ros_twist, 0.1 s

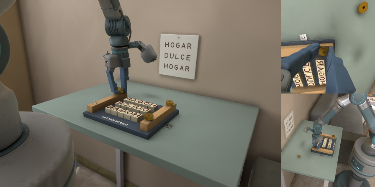R 439 -330 57, 3 -6 -100, 41 -91 7, 26. Base. Camera -348 -220 311, 92 -22 -32, -22 -97 2

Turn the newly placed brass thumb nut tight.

twist: {linear: {x: 0.000, y: 0.000, z: 0.000}, angular: {x: 0.00, y: 0.00, z: 0.00}}
gripper: {position: 0.041}
cmd_vel: {linear: {x: 0.000, y: 0.000}, angular: {z: 0.00}}
